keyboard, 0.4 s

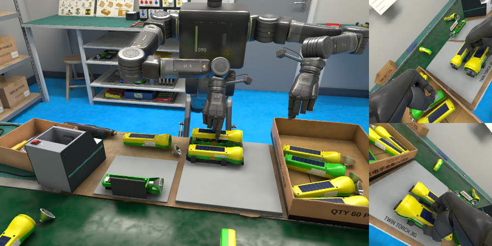R 120 501 808, 0 100 0, -15 0 -99, 21, tips 15 21 124, 15 71 125, 6 45 63, -10 43 56, -22 42 51. L 348 408 762, 0 100 0, 51 0 86, 0, tips 13 -40 123, 19 -50 125, 6 -44 68, -10 -41 60, -21 -40 54. Camera 1322, 0 50 87, 100 -1 0

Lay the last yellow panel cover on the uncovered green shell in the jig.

R> d1 f3 s1 x16
